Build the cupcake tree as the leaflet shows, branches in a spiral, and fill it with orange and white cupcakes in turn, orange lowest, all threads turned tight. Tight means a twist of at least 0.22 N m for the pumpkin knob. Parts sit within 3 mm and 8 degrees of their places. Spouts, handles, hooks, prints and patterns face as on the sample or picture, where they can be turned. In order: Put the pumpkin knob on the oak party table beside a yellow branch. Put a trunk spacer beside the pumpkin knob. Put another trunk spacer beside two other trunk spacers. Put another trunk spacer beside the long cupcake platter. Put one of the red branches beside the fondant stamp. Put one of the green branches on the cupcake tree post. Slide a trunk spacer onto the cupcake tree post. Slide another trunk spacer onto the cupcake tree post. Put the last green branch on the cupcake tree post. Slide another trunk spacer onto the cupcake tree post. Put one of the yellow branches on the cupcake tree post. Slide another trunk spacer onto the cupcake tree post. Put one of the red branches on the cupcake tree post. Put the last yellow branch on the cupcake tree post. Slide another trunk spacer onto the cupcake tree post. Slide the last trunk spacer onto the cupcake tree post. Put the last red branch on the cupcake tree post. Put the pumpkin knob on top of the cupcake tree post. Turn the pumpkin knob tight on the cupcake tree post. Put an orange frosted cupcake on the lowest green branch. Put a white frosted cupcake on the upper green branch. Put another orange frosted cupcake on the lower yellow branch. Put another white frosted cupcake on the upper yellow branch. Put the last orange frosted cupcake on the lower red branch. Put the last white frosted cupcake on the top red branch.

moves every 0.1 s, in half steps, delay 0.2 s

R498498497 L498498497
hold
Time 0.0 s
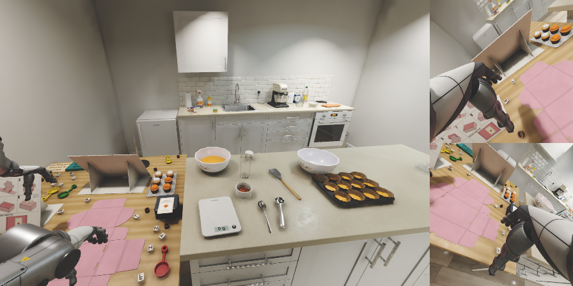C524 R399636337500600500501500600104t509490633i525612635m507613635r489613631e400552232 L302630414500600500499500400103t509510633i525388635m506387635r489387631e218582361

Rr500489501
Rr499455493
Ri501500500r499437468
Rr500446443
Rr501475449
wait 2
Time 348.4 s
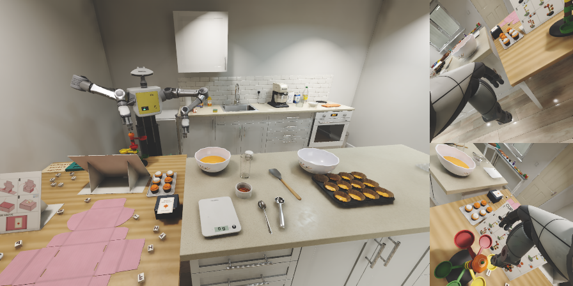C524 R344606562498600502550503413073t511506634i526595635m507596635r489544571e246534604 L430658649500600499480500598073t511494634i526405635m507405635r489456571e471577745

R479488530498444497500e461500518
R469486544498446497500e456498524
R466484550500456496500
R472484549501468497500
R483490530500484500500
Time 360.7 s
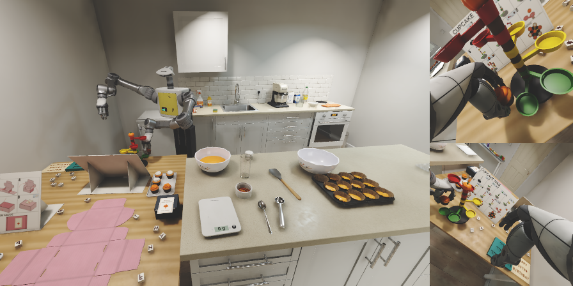C524 R273602614500600500519500402073t511506634i526595635m507596635r489544571e249536724 L358668584499600501503499600045t513481634i526420635m507419635r489455565e439603580

L498504504t499496500
Lt499496500
Lt499496500
Lt499496499
Lt499496499
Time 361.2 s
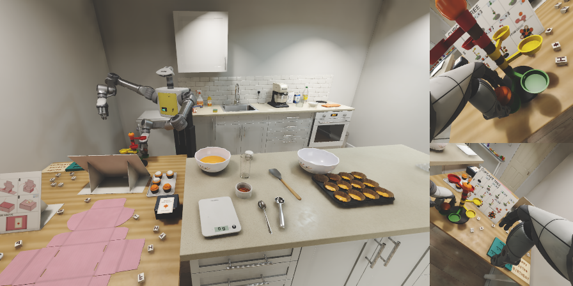C524 R274601614500600500519500402073t511506634i526595635m507596635r489544571e249536724 L349671589500600500502500600045t513481634i526420635m507420635r489455565e431607582

Lt499496499
L504498500t499496500
Lt499496500
Lt499496500
Lt499496499
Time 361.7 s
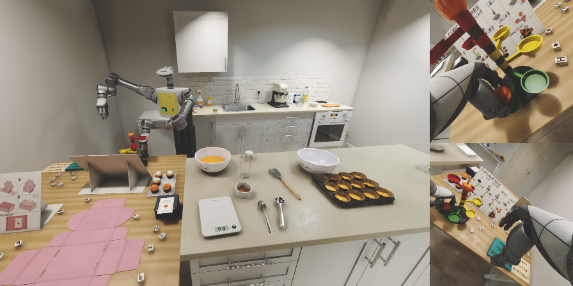C524 R273602614500600500519500402073t511506634i526595635m507596635r489544571e249536724 L349671589500600500502500600044t513481634i526420635m507420635r489455565e431607582

Lt499496499
L503504501t499496499
L503514501t499496500
L504520502t499496500
L504522502t499496500
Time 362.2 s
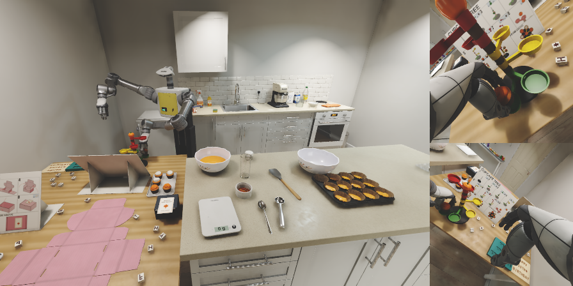C524 R273602614500600500519500402073t511506634i526595635m507596635r489544571e249536724 L349671589500600500502500600044t513481634i526420635m507420635r489455565e432607582

L503522501t499496499
L503522501t498496499
L501516502t498496499
L501506502t498496500
Lt498496500
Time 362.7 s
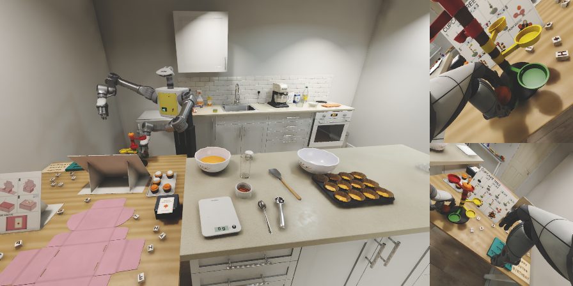C524 R273601614500600500519500402073t511506634i526595635m507596635r489544571e249536724 L350678589500600500502500600044t513481634i526420635m507420635r489455565e432611583

Lt498496500m500502500
Lt498496499
Lt499498500i500501500m500501500
Lt500501500i500501500m500500499
Li500499500m500499500
Lt500501500
Lt500501500i500498500m500499500
Lt500501500i500498500m500498500
Lt499505500i500495500m500495500
Lt499507500i500491500m500492500r500501503
Lt499509499i500489500m500489500r500501504
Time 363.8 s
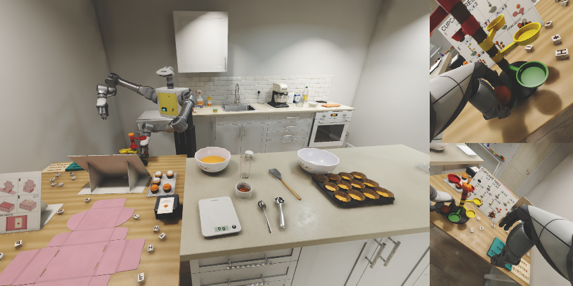C524 R273602614500600500519500402073t511506634i526595635m507596635r489544571e249536724 L349679589500600500502500600049t513483634i526418635m507417635r489455565e432611584

Lt499508499i500490500m500491500r500501504
Lt499505500r500501503
hold
hold
hold
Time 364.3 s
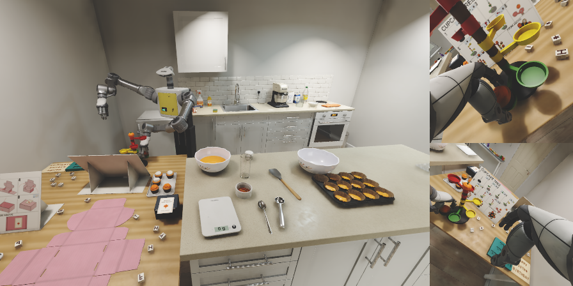C524 R273601614500600500519500402073t511506634i526595635m507596635r489544571e249536724 L349679589500600500502500600072t511494634i526405635m507405635r489457571e432611584

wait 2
L506480498e500480493
L509446496503502501500
L531440485509510499500
L564466463518520498500
L590490452519522500500e622454491
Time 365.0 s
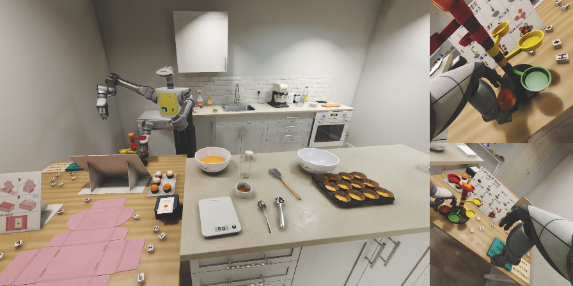C524 R273602614500600500519500402073t511506634i526595635m507596635r489544571e249536724 L350674589500600501503499600073t511494634i526405635m507405635r489457571e433607582

L605500449514516500500
L604498443511510498500
L596488434508508497500
L587480425506510498500e590450518
L580478418504512500500e577448520
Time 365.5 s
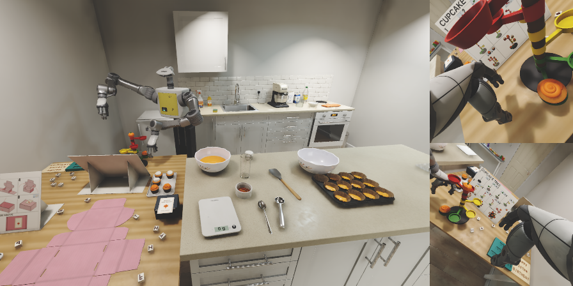C524 R274601614500600500519500402073t511506634i526595635m507596635r489544571e249536724 L375669574503599515519485597073t511494634i526405635m507405635r489457571e463596581

L577480413501516502500e566454522
L576484411497520502500e557464523
L575490414492526503500e554472525
L576494418489530505500e549476525
L578500422485532507500
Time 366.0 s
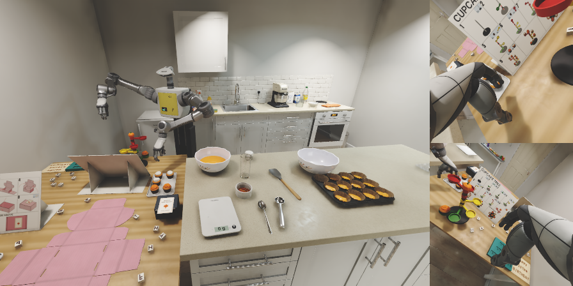C524 R274601614500600500519500402073t511506634i526595635m507596635r489544571e249536724 L397665550505599516534484593073t511494634i526405635m507405635r489457571e485583586

L575508424484534508500
L564524437484530508500
L547542458488520508500
L525540477493512504500
L507520493
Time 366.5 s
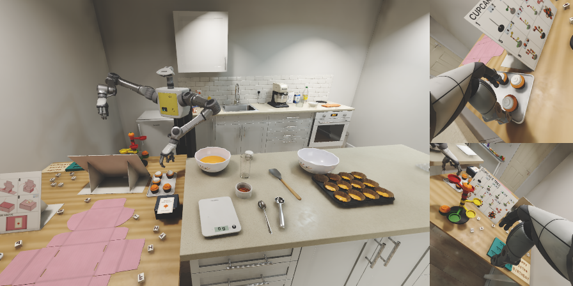C524 R274601614500600500519500402073t511506634i526595635m507596635r489544571e249536724 L415668529501600502560497580073t511494634i526405635m507405635r489457571e497580593

L501504502
hold
hold
hold
hold
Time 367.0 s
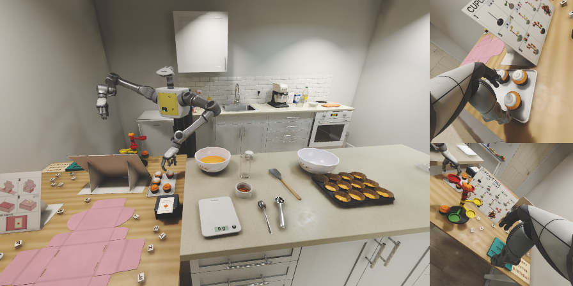C524 R274601614500600500519500402073t511506634i526595635m507596635r489544571e249536724 L417672527500600500563500578073t511494634i526405635m507405635r489457571e498583594

L497500502
hold
hold
hold
L497512499t500498500i500503500m500504501
L492528495t501496500i500505500
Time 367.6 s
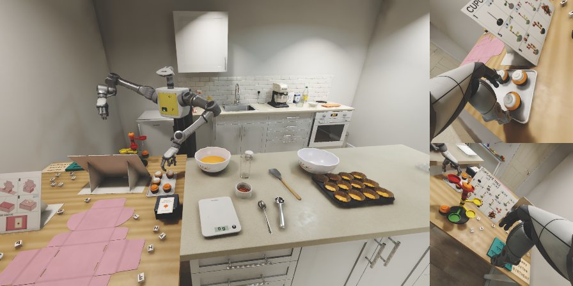C524 R274601614500600500519500402073t511506634i526595635m507596635r489544571e249536724 L417672527500600500563500578073t511494634i526405635m507405635r489457571e498583594

L492534495m500504500
L496534498t500501500i499500500m500501500
L498534501t500497500i499502500m500503499r500499499
L499534503t500500499i500501500m499500500r500500501
L501534502t500499500i500501500m500501500
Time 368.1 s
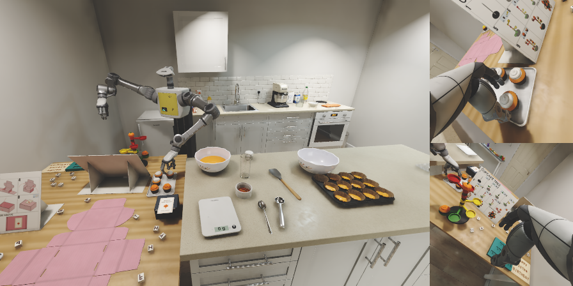C524 R274601614500600500519500402073t511506634i526595635m507596635r489544571e249536724 L415680526500600501563499578065t512491634i526409635m507409635r489457571e495589592

L501530502t500499500m500499500
L501518502
hold
hold
hold
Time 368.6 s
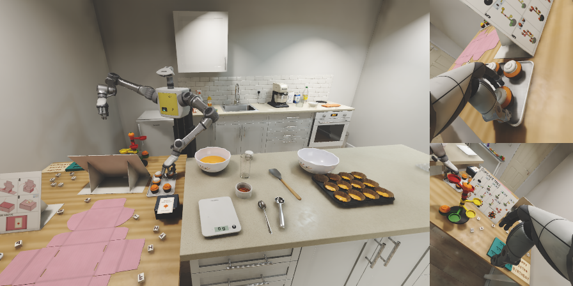C524 R274601614500600500519500402073t511506634i526595635m507596635r489544571e249536724 L415688526500600501563499578063t512489634i525410635m507410635r489457572e493595592

hold
Lt500499500i500502500m500502500
Lt501495500i500505500m500505500
Lt501492500i500508500m500508500
Lt502490500i500510500m500510500
Lt502489500i500510500m500510500
Lt500498500i500500499m500501500r500500499
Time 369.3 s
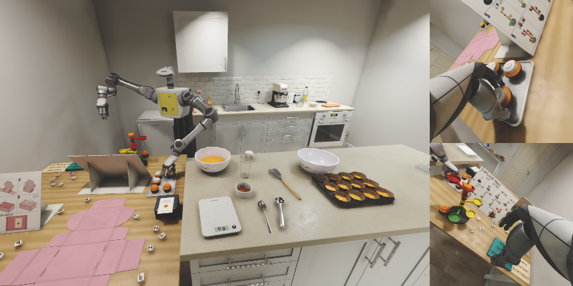C524 R274601614500600500519500402073t511506634i526595635m507596635r489544571e249536724 L415688526500600500563500578052t513484634i525416636m507416635r489457572e493595593

Lt500498499r500500497
Li500498500
Lt500495499i500503500m500503499r500500497
Lt500495500m500504499r500499497
Lt500496500
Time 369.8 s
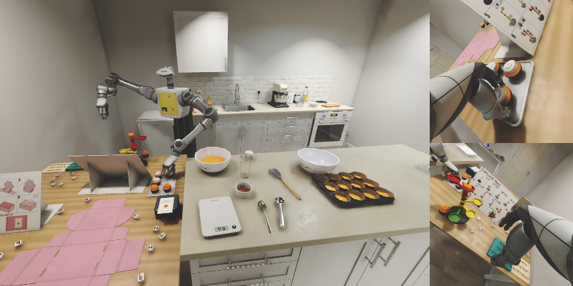C524 R274601614500600500519500402073t511506634i526595635m507596635r489544571e249536724 L415688526500600500563500578048t513482634i526417635m507417636r489457569e493595593

L499492503t500496500r500499498
L497462507498502501500e502472496
L491432515498504501500t500495500i500501500
L477426541500512500500
L458436567502522499500
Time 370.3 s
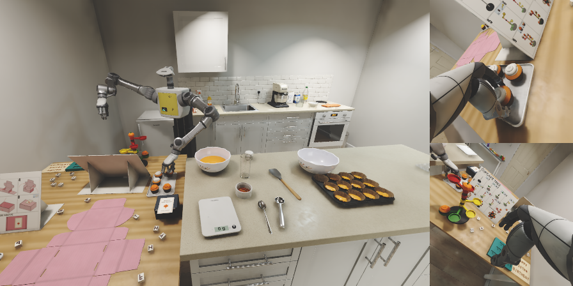C524 R274601614500600500519500402073t511506634i526595635m507596635r489544571e249536724 L414683526500600500564500577046t513481634i526419635m507418635r489456566e494593593

L447462584503526501500
L441490593501530502500
L440508595501532502500
L440512595501532502500t500497499i500502500e481514489
L440508595501534502500e476506485
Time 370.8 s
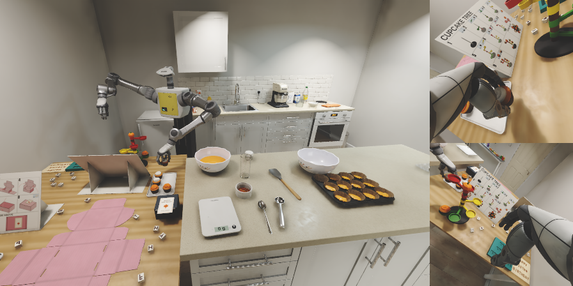C524 R274601614500600500519500402073t511506634i526595635m507596635r489544571e249536724 L402672547500600499579501561045t513480634i526419635m507418635r489456566e497585593

L440500595501536502500
L443492596502536503500t500496500m500503500
L443482593502536503500
L441474590501534502500
L439466587501530502500
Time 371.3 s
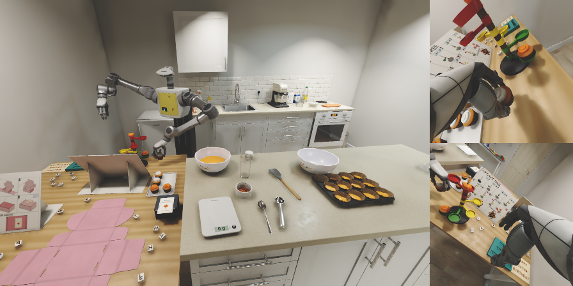C524 R274601614500600500519500402073t511506634i526595635m507596635r489544571e249536724 L386673572498600500595502533045t513481634i526420635m507419635r489456566e492587591

L432462584503524501500
L425458576503516501500t499496499
L413458553502504499500t499496499e416498466
L402460529502494499500t499496499e399496465
L394464506502492499500t499496500
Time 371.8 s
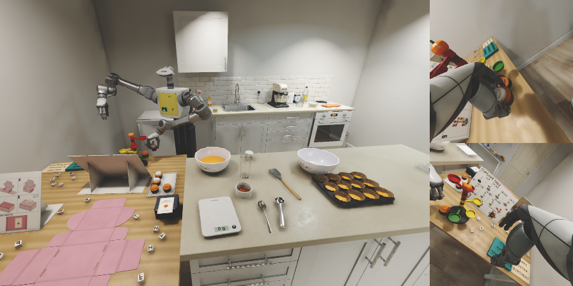C524 R274601614500600500519500402073t511506634i526595635m507596635r489544571e249536724 L367663595498600502599502511044t514480634i526420635m507419636r489456566e479586584

L391470489499494498500t499496500
L392478479497496499500t499496500
L399490477497496499500t499496499
L425514479t499496499
L453532485t499496499i500502500
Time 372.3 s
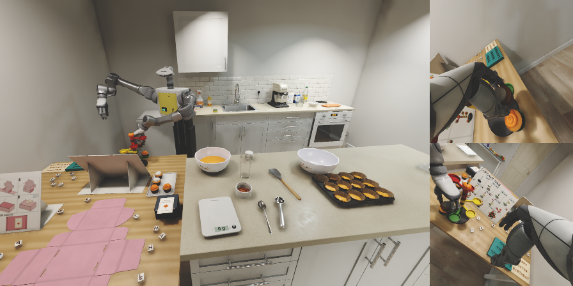C524 R273602614500600500519500402073t511506634i526595635m507596635r489544571e249536724 L338656594500600502599500516044t514480634i526420635m507419636r489456566e450584577

L480524491497500502500t499497500m500503499
Lt499497500
L504500500t499496500
Lt499495499
Lt499495499
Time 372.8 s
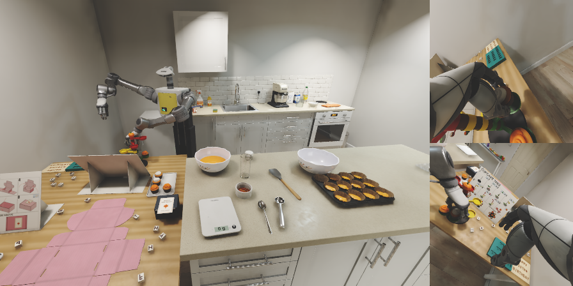C524 R274601614500600500519500402073t511506634i526595635m507596635r489544571e249536724 L328661591500600500599500517044t513481634i526420635m507419635r489456566e438588577

Lt499495499
Lt499495500i500502500
L504498500t499495500
Lt499495500
L506498501t499495499m500503499
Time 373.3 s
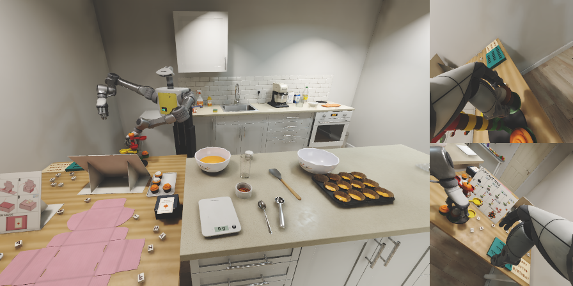C524 R273602614500600500519500402073t511506634i526595635m507596635r489544571e249536724 L328661591500600500599500517044t514480634i526420636m507419635r489456566e438589578

Lt499495499
Lt499496499
L502502503t499496499
L505512504t499496499
L507520503t499495500
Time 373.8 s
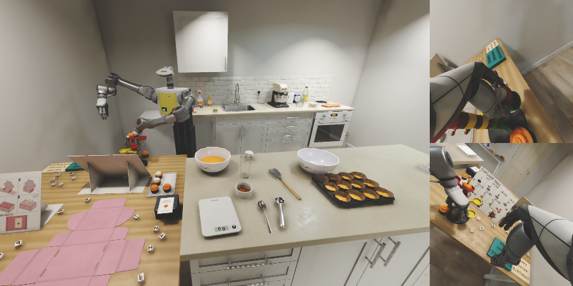C524 R273601614500600500519500402073t511506634i526595635m507596635r489544571e249536724 L328661591500600500599500517043t514480634i526421636m507420635r489456566e438589577

L506524501t499495500
L503522501t499495500e494510502
L501520502t499495499e489510502
L501516502t499495499
Lt499496499m500502500
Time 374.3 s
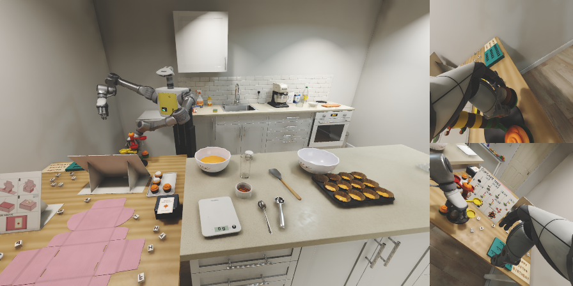C524 R273602614500600500519500402073t511506634i526595635m507596635r489544571e249536724 L329667591500600500599500517043t514480634i526421636m507420635r489456566e438592578

Lt499497499
Lt499496499i499503499m500503500
Lt499496500
Lt499496500
Lt499498500i500501500m500501500
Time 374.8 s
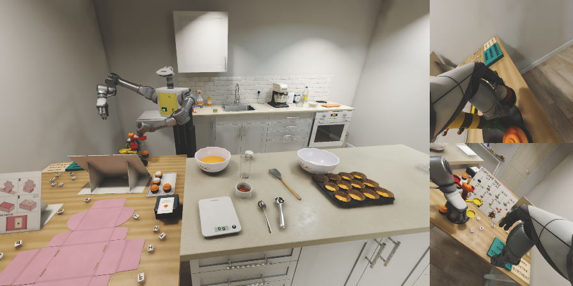C524 R273601614500600500519500402073t511506634i526595635m507596635r489544571e249536724 L329669591500600500599500517042t514479634i526421636m507420635r489456566e438594578

Lt500500499i500499500m500499500
hold
Lt500501500i500498500m500498500
hold
Lt500501500i500498500m500498500
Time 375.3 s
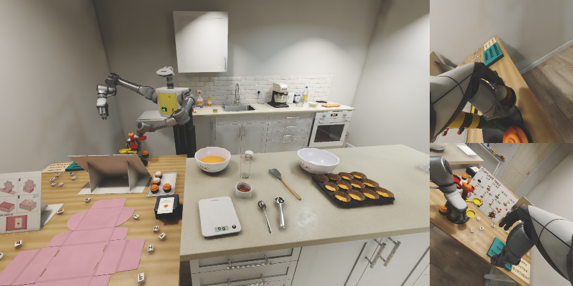C524 R273601614500600500519500402073t511506634i526595635m507596635r489544571e249536724 L329669591500600500599500517043t514480633i526421635m507420635r489456566e438594578

Lt499504500i500495500m500494500
Lt499508500i500491500m500489500r500501503
Lt498511500i500489500m500485500r500501504
Lt498510500i500489500r500501504
Lt499506500m500495500r500500503
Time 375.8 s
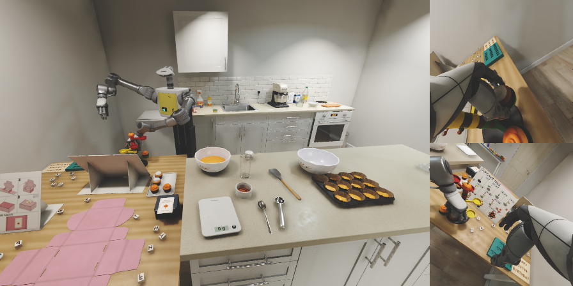C524 R273602614500600500519500402073t511506634i526595635m507596635r489544571e249536724 L329669591500600500599500517057t513486634i526413635m507411635r489456567e438594578

Li500497500
Lm499501500
hold
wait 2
L506478501
L509442503
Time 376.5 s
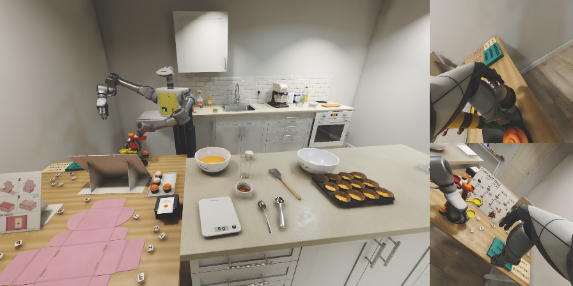C524 R273601614500600500519500402073t511506634i526595635m507596635r489544571e249536724 L329669591500600500599500517073t511494634i526404635m506404635r489457571e438594578

L531424511500504500500
L563432521501510502500
L593464523500514504500
L611504521502514506500
L619532512502510506500e617514523
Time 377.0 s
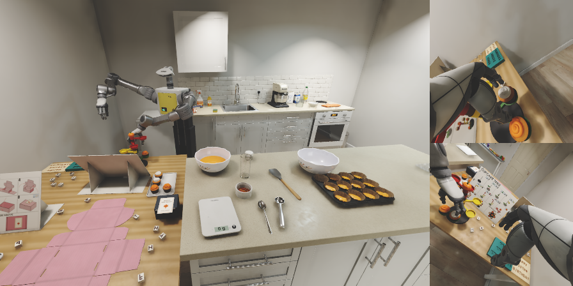C524 R273602614500600500519500402073t511506634i526595635m507596635r489544571e249536724 L338655594498600500599502512073t511494634i526404635m506404635r489457571e446584577

L619544497500504507500e619522533
L613546480500494507500e614522541
L607542460500480504500e604526547
L594534442501468502500e586522545
L580528428500460500500
